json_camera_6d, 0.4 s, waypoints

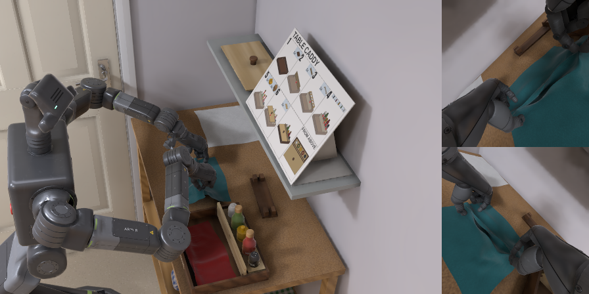R -66 141 2029, -4 75 66, 86 -31 40, 0, tips 16 39 123, 17 53 123, 7 45 63, -10 43 56, -22 42 51. L -88 62 2184, 1 79 61, -100 4 -3, 18, tips 15 -23 124, 15 -69 125, 6 -44 74, -10 -40 66, -22 -39 60. Base. Camera 1468, 2 -77 -64
{"right": {"position": [-0.066, 0.141, 2.029], "rotation": [-0.507, -0.590, 0.629, 0.861, -0.310, 0.403], "gripper": 0.000, "thumb": [0.016, 0.039, 0.123], "index": [0.017, 0.053, 0.123], "middle": [0.007, 0.045, 0.063], "ring": [-0.010, 0.043, 0.056], "little": [-0.022, 0.042, 0.051]}, "left": {"position": [-0.088, 0.062, 2.184], "rotation": [0.045, 0.613, -0.789, -0.999, 0.036, -0.029], "gripper": 0.018, "thumb": [0.015, -0.023, 0.124], "index": [0.015, -0.069, 0.125], "middle": [0.006, -0.044, 0.074], "ring": [-0.010, -0.040, 0.066], "little": [-0.022, -0.039, 0.060]}, "base": [0.000, 0.000, 0.000]}

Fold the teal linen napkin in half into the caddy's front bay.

{"right": {"position": [-0.066, 0.141, 2.029], "rotation": [-0.507, -0.589, 0.629, 0.861, -0.310, 0.403], "gripper": 0.001, "thumb": [0.016, 0.047, 0.119], "index": [0.018, 0.045, 0.120], "middle": [0.007, 0.045, 0.063], "ring": [-0.010, 0.043, 0.056], "little": [-0.021, 0.041, 0.052]}, "left": {"position": [-0.088, 0.063, 2.185], "rotation": [0.045, 0.613, -0.789, -0.999, 0.037, -0.028], "gripper": 0.009, "thumb": [0.015, -0.029, 0.124], "index": [0.015, -0.062, 0.125], "middle": [0.006, -0.044, 0.074], "ring": [-0.010, -0.040, 0.066], "little": [-0.021, -0.040, 0.059]}, "base": [0.000, 0.000, 0.000]}
